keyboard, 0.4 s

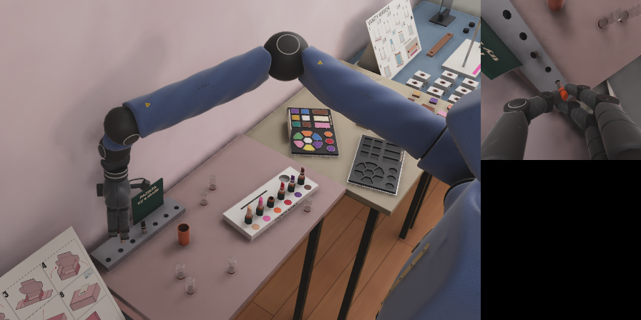R -284 1109 949, -5 99 -16, 22 -15 -96, 0, tips 0 -10 175, 15 15 179, -15 0 174. Camera 1211, 3 66 75, 100 -4 0

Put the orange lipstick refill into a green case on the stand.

> d71 r36 w31 q5 l1
